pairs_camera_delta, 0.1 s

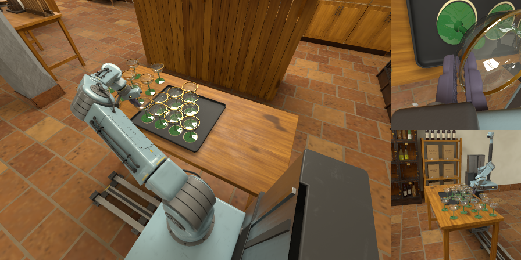R -319 -135 904, 39 63 67, 91 -14 -39, 8. Base. Camera 706, 0 -64 -76

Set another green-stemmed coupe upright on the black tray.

position x=+0 y=+2 z=+3 rotation rx=+0.0 ry=+0.1 rz=-0.1 grip=-8
